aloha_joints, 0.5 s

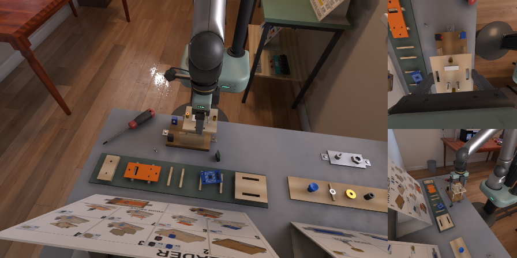R joints -6 12 -2 115 1 52 92, 468 32 870, 1 0 -100, -100 -2 -1, 91. Torso joints 368. Camera 874 52 1359, -59 -6 -80, -14 99 3
[-0.098, 0.217, -0.028, 2.006, 0.013, 0.912, 1.614, 0.83, 0.368]

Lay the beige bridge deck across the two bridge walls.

[-0.069, 0.241, -0.048, 2.032, 0.011, 0.866, 1.584, 0.74, 0.368]
